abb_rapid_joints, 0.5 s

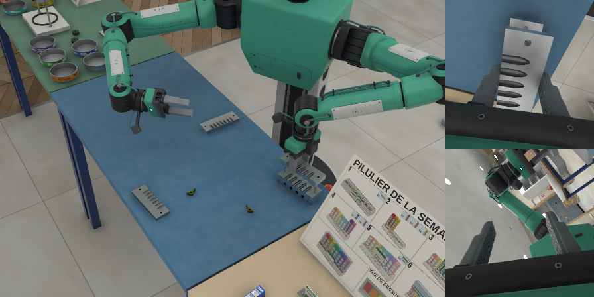R joints 79 53 -86 96 -6 64 24, 547 -125 230, -29 96 -1, -46 -15 -88, 66. L joints 118 49 -124 124 99 -70 141, 471 225 100, 0 0 -100, -96 29 1, 48. Torso joints 552. Camera 1559 564 1187, -64 -36 -68, -50 87 1
T_ROB_R: MoveAbsJ [78.8,53.5,-86.1,96.1,-5.6,64.5,23.8], vmax, fine, tool0;
T_ROB_R: g_MoveTo 65.6;
T_ROB_L: MoveAbsJ [118.1,48.9,-124.1,123.8,98.9,-70.5,141.0], vmax, fine, tool0;
T_ROB_L: g_MoveTo 47.6;
Set_torso [552.5];

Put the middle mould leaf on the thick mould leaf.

T_ROB_R: MoveAbsJ [78.8,53.5,-86.1,96.2,-5.6,64.4,23.8], vmax, fine, tool0;
T_ROB_L: MoveAbsJ [117.8,48.5,-124.0,123.5,98.6,-70.3,141.2], vmax, fine, tool0;
T_ROB_L: g_MoveTo 34.8;
